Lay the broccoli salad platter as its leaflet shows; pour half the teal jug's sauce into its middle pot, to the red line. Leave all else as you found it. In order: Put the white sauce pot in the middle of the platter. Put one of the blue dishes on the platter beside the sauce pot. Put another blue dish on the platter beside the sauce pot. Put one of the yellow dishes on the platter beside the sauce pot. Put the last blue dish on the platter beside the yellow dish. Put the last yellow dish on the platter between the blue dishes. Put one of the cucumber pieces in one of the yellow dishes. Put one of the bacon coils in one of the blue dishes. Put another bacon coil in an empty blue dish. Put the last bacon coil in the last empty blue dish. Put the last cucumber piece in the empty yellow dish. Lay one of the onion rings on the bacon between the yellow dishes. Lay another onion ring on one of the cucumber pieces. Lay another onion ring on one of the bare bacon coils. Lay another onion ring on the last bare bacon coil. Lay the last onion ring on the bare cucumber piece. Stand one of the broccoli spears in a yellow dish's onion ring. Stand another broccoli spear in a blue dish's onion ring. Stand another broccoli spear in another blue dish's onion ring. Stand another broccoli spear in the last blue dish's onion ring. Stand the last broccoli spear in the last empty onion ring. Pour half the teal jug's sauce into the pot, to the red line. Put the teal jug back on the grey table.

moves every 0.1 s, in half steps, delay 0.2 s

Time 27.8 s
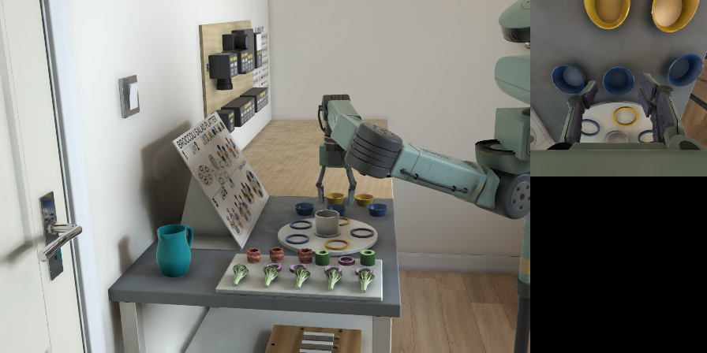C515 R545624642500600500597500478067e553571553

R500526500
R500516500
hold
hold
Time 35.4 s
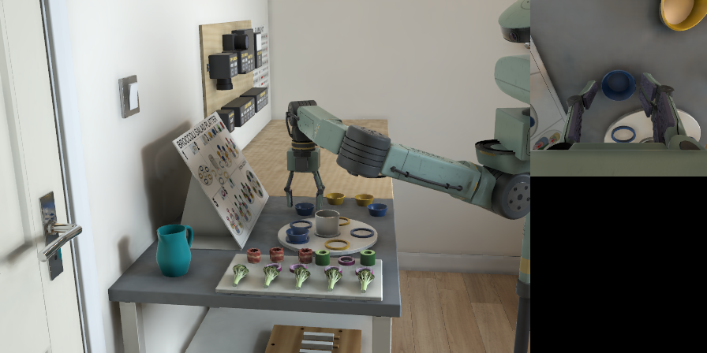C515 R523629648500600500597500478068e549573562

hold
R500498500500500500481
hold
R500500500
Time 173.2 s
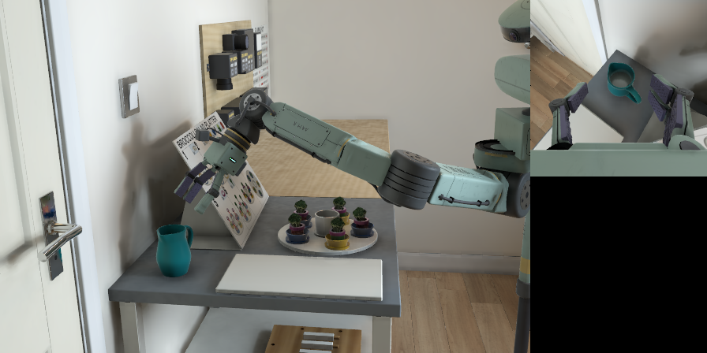C515 R453598559445576466447499585096e562578531

R488520495500488498500
hold
hold
hold
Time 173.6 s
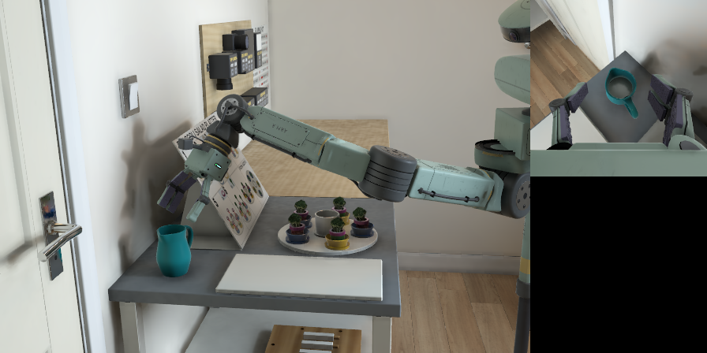C515 R451601558449577462441500580096e558578537

hold
hold
R495518497
R488538495500502500500
R484564494500504500500
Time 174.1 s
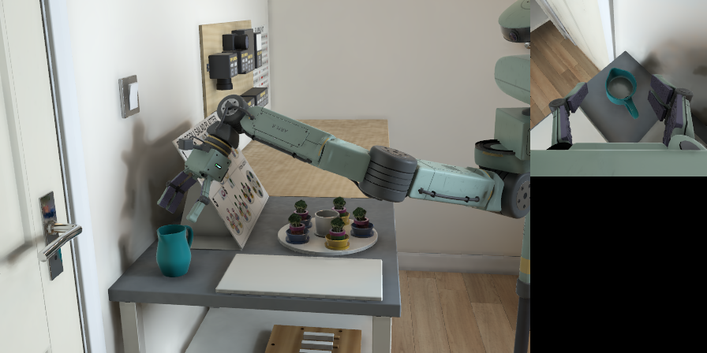C515 R451602558448577462441500580096e557579537

R482576494
R485576495
R491564498500502502500
R498552499
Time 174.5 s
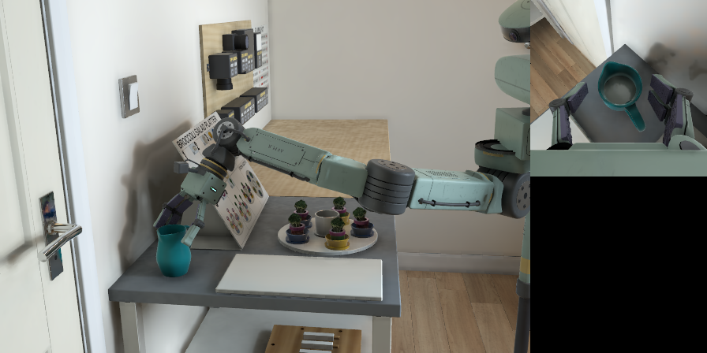C515 R447619556448577463442500581096e556587535

R500542498
R500522500
R500508500
R500500500
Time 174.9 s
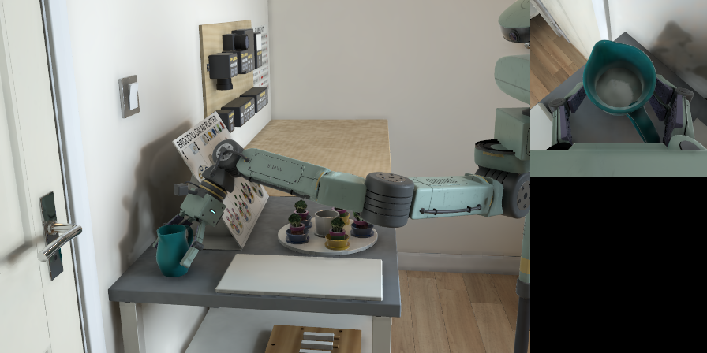C515 R447626556447576463443500582096e557591533

R500500500500500500466
hold
hold
hold
hold
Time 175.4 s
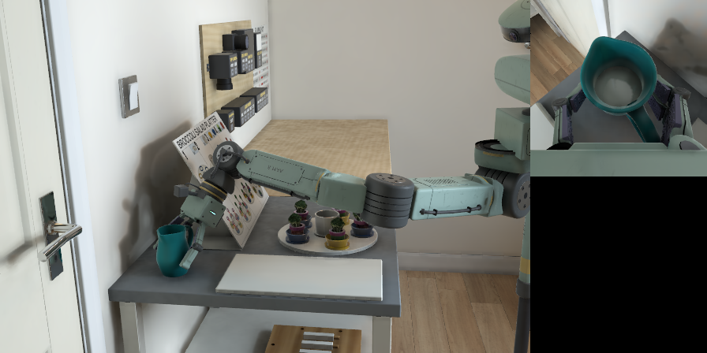C515 R447626556447576463443500582081e557591533

hold
hold
hold
hold
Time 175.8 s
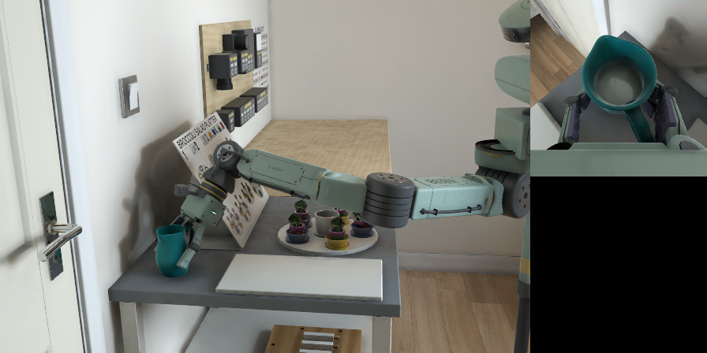C515 R447626556447576463443500582074e557591533

hold
R498492500
R498476500
R498448500500502500500
R504426501
R527412502501506498500
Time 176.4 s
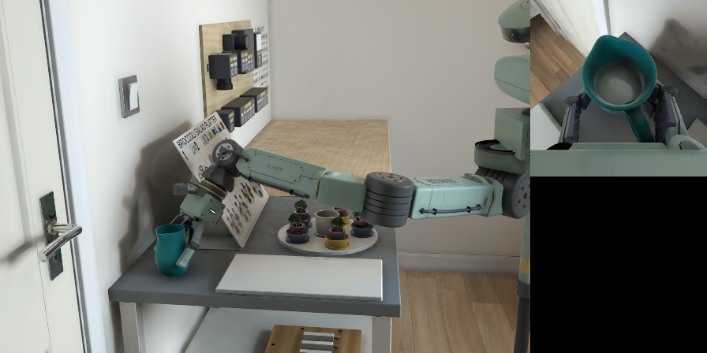C515 R446621556447577463443500582074e557589534

R554414504503510497500
R584438509507512496500
R603466517509512496500
R608484530507512494500e550502441
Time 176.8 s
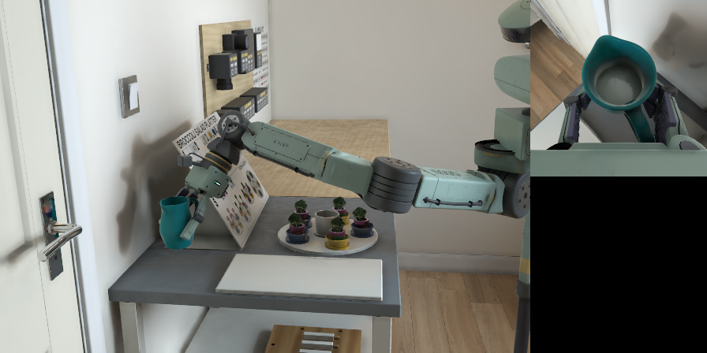C515 R457605557446578469449498586074e563581528

R609490542506512492500
R609492552510516491500
R606494555512520489500
R604494557511522487500
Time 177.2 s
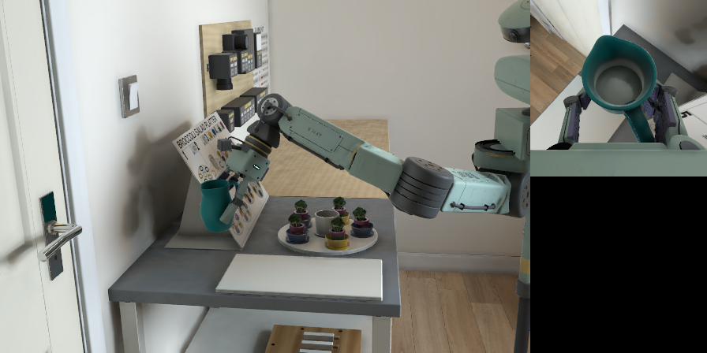C515 R478602564446581478456495590074e573581517

R605494559511520487500
R603494560512518489500e526490481
R603496562510518489500e527478485
R603494562509518487500e519484491
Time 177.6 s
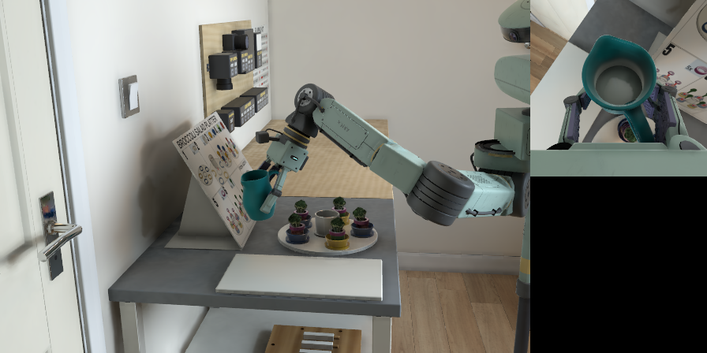C515 R503601579451587495471490595073e579581512

R604496564509518487500
R604496564509518487500
R603496562507516488500
R603494562507516488500
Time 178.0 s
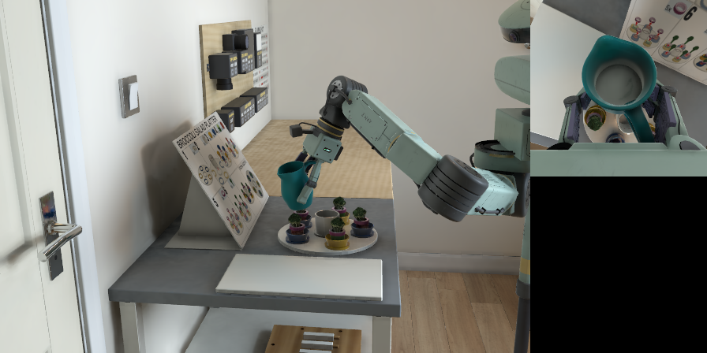C515 R524600592457590506483485597073e582579511

R604496564507518488500
R596498559510518483500
R584502552515516476500
R553506533520510464500e475540506
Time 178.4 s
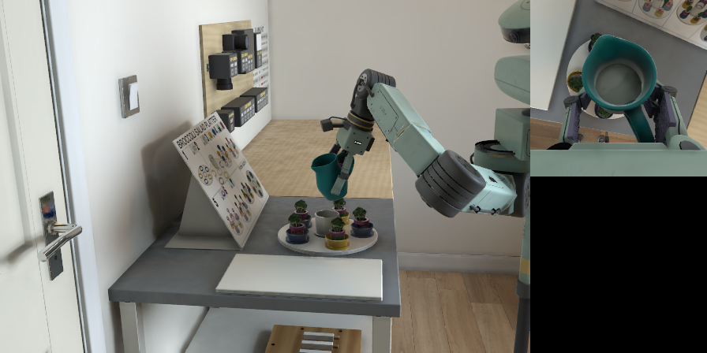C515 R546599606467593516494481598073e579577513

R524512515522504456500
R505516503524500453500
R498516500524500455500
R498512499521500460500
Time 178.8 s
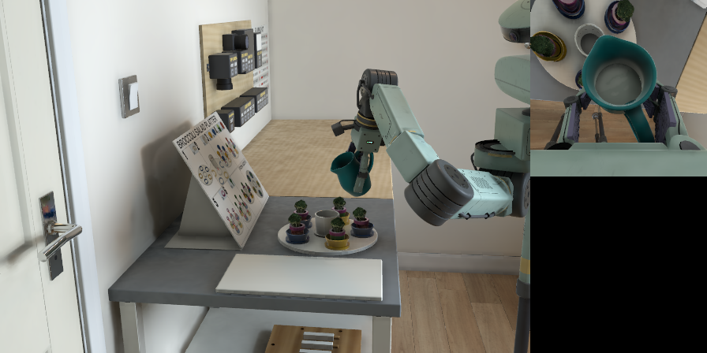C515 R553602610491595530492469595073e575587513

R498508499515500468500
R498506499511500477500
R498504499507500486500
R500500498503498493500
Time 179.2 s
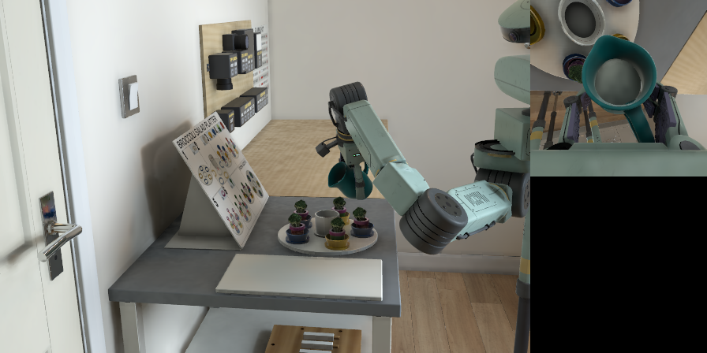C515 R552604610517588543482459590074e574598513

hold
R500498500500500500500
hold
R500498500
